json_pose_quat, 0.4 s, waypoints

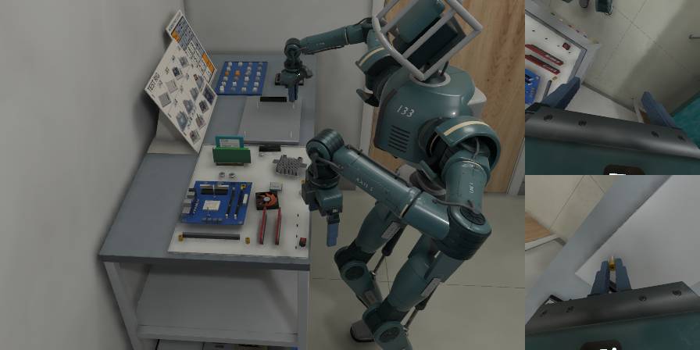R 200 -642 913, 0 0 -100, 78 63 0, 12. L 413 262 1115, 0 0 -100, 0 100 0, 110. Base. Camera 724 1053 1916, -17 -77 -62, -97 25 -4
{"right": {"position": [0.200, -0.642, 0.913], "rotation": [0.000, 0.433, 0.901, 0.000], "gripper": 0.012}, "left": {"position": [0.413, 0.262, 1.115], "rotation": [0.000, 0.000, -1.000, 0.000], "gripper": 0.110}, "base": [0.000, 0.000, 0.000]}

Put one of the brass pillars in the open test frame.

{"right": {"position": [0.200, -0.641, 0.906], "gripper": 0.000}}
